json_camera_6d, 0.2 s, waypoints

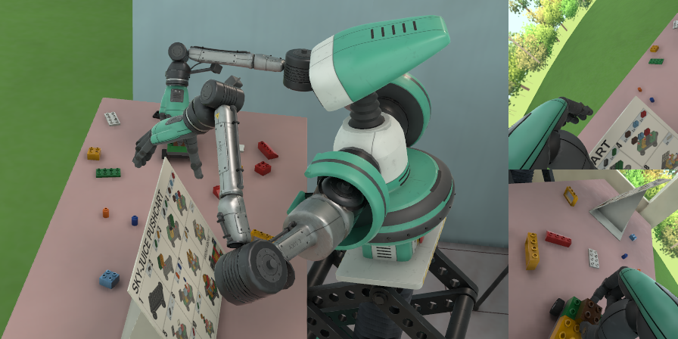R -198 -86 2185, -9 82 56, 3 57 -82, 15, tips 15 26 124, 15 66 125, 6 45 63, -10 43 56, -22 42 51. L -164 -9 1631, -8 82 57, 92 28 -27, 96, tips 15 12 123, 21 -106 124, 4 -106 125, -12 -107 122, -28 -104 102. Base. Camera 1251, 8 -82 -57
{"right": {"position": [-0.198, -0.086, 2.185], "rotation": [0.996, 0.052, 0.078, 0.034, 0.568, -0.822], "gripper": 0.015, "thumb": [0.015, 0.026, 0.124], "index": [0.015, 0.066, 0.125], "middle": [0.006, 0.045, 0.063], "ring": [-0.010, 0.043, 0.056], "little": [-0.022, 0.042, 0.051]}, "left": {"position": [-0.164, -0.009, 1.631], "rotation": [0.375, -0.501, 0.780, 0.923, 0.278, -0.266], "gripper": 0.096, "thumb": [0.015, 0.012, 0.123], "index": [0.021, -0.106, 0.124], "middle": [0.004, -0.106, 0.125], "ring": [-0.012, -0.107, 0.122], "little": [-0.028, -0.104, 0.102]}, "base": [0.000, 0.000, 0.000]}

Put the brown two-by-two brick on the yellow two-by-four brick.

{"right": {"position": [-0.200, -0.075, 2.195], "rotation": [0.997, 0.045, 0.070, 0.032, 0.569, -0.822], "gripper": 0.001, "thumb": [0.017, 0.050, 0.117], "index": [0.019, 0.044, 0.117], "middle": [0.006, 0.044, 0.062], "ring": [-0.010, 0.043, 0.056], "little": [-0.021, 0.042, 0.051]}, "left": {"position": [-0.167, -0.010, 1.633], "rotation": [0.375, -0.501, 0.780, 0.923, 0.276, -0.267], "gripper": 0.096, "thumb": [0.015, 0.012, 0.123], "index": [0.021, -0.106, 0.124], "middle": [0.004, -0.106, 0.125], "ring": [-0.012, -0.107, 0.122], "little": [-0.028, -0.104, 0.102]}, "base": [0.000, 0.000, 0.000]}
